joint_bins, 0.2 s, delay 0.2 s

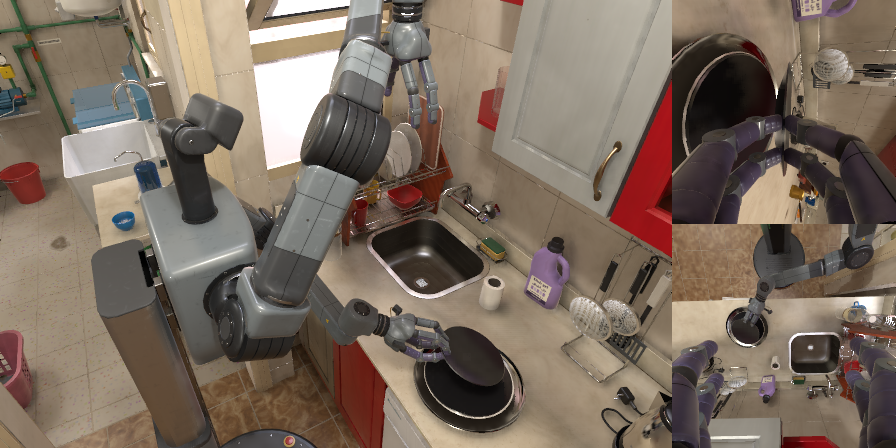R joints 153 5 -112 64 152 -108 -34, 534 41 783, 0 0 -100, 0 100 0, 151, tips 22 -87 176, 22 87 176, -22 87 176, -22 -87 176. L joints 35 26 -90 98 -35 -45 -91, 580 -177 139, 77 -50 -39, 34 -20 92, 0, tips 22 8 175, 22 -9 175, -22 -9 175, -22 8 175. Torso joints 873. Camera -29 -740 1184, 36 71 -61, 89 -46 -2

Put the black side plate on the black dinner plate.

128 128 128 128 128 128 128 255 128 128 128 128 128 128 128 128 128 128 128 128 128 128 128 128 128 128 127 0 128 128 128 128 128 128 128 128 128 128 128 128 128
